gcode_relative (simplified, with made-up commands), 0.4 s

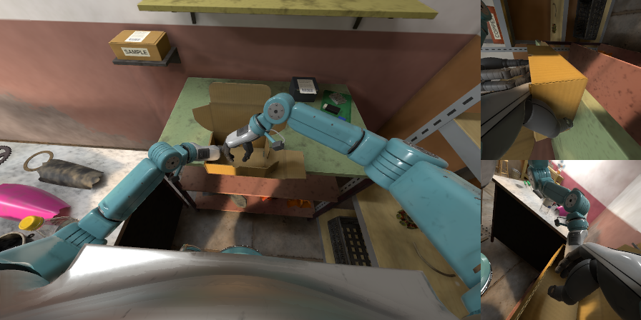R 443 34 878, -10 0 -99, 1 100 0, 28, tips 15 26 124, 21 68 125, 4 68 125. L 513 142 824, 73 9 -68, -9 100 4, 3, tips 20 -37 124, 24 -54 124, 5 -56 124. Base. Head 4 57. Camera 140 5 1340, 54 4 -84, 7 -100 0

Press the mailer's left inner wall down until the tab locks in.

T1 G91 G1 X-10.9 Y0.9 Z-5.3 A0.0 B0.1 C0.0 S28.7
T2 G91 G1 X0.0 Y0.0 Z0.0 A0.0 B0.0 C0.0 S0.0
